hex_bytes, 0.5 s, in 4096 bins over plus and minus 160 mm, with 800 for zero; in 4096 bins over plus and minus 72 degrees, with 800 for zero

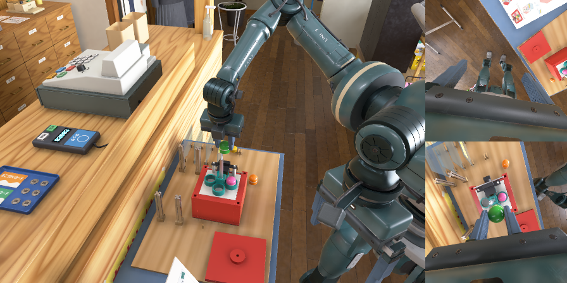R 40 581 744, 11 96 25, 94 -2 -34, 30. L 205 428 295, 0 100 0, -42 0 91, 110. Base. Camera 876, 0 61 79, 100 -1 0

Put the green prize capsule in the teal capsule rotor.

69E795ABA8237FA767FEE800800800800800800000800800800
